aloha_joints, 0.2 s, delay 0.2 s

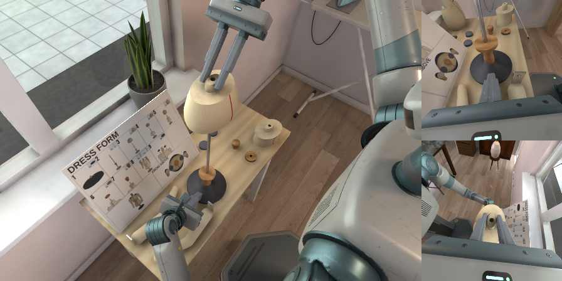R joints 132 37 -103 112 -35 53 -30, 467 5 528, -5 66 -75, 100 7 0, 28. L joints 6 24 -18 121 -116 82 -44, 458 67 29, 13 -75 -65, -99 -17 0, 0. Torso joints 685. Base. Camera 194 383 948, 34 -48 -81, -79 -62 4
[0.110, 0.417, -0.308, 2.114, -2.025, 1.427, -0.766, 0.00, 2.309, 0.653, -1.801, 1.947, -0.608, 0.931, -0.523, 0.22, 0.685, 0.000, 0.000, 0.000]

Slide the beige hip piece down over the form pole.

[0.110, 0.413, -0.317, 2.104, -2.040, 1.429, -0.766, 0.00, 2.261, 0.662, -1.858, 2.026, -0.684, 0.827, -0.516, 0.00, 0.684, 0.000, 0.000, 0.000]
